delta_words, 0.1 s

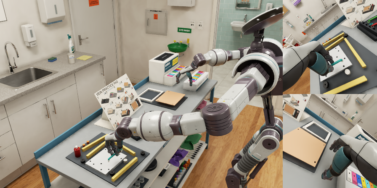R 351 892 2016, 0 100 0, -85 0 53, 100, tips 22 -2 153, 30 119 155, 6 119 154. L -175 927 1141, 0 100 0, 81 0 -59, 4, tips 21 -45 153, 33 -69 155, 9 -70 154. Base. Camera 1023, -1 44 90, 100 3 0

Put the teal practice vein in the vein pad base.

R right 0 close 1t500500500m500499500 L right 13 up 27 away 43 cw 1 close 4t501489497i499506498m500505498 B500500500
